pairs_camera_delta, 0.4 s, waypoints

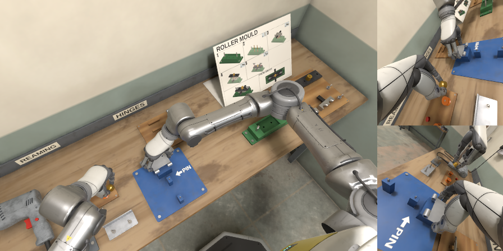R -109 139 923, -1 52 85, -85 44 -28, 67, tips 12 10 134, 26 94 135, 7 94 135, -11 47 60. L -263 204 799, -2 50 86, -22 84 -49, 7, tips 16 -35 135, 16 -68 136, 7 -48 73, -11 -45 64. Camera 935, 2 -50 -86

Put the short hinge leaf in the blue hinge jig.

R: position x=+0 y=+2 z=+3 grip=-15 thumb thumb_x=-2 thumb_y=+14 thumb_z=-1 index index_x=-1 index_y=-6 index_z=+0 middle middle_x=-1 middle_y=-8 middle_z=-1 ring ring_x=+0 ring_y=+0 ring_z=+0 | L: position x=+0 y=+0 z=+0 grip=-7 thumb thumb_x=+1 thumb_y=-5 thumb_z=-1 index index_x=+0 index_y=+5 index_z=-1 middle middle_x=+0 middle_y=+0 middle_z=+0 ring ring_x=+0 ring_y=+0 ring_z=+0
